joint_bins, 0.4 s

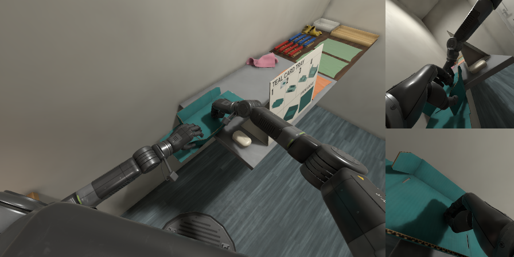R joints 60 11 -75 53 81 -29 -25, 610 40 816, 15 20 -97, 58 78 25, 0, tips 14 45 120, 24 53 126, 3 49 124, -13 51 122, -27 53 110. L joints -3 36 -30 118 13 -15 15, 417 92 866, 55 -39 -74, -61 42 -67, 37, tips 16 -21 125, 21 -73 126, 4 -73 125, -12 -73 122, -28 -75 109. Torso joints 329. Base. Head 14 52. Camera 71 19 1412, 58 15 -80, 24 -97 0

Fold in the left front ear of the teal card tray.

128 128 128 128 128 128 128 0 128 128 128 127 127 128 128 128 128 128 128 128 128 128 128 142 122 130 118 130 120 130 99 127 128 128 128 128 128 128 128 128 128 128 128 128 128 128 128 128 128 128 128 128
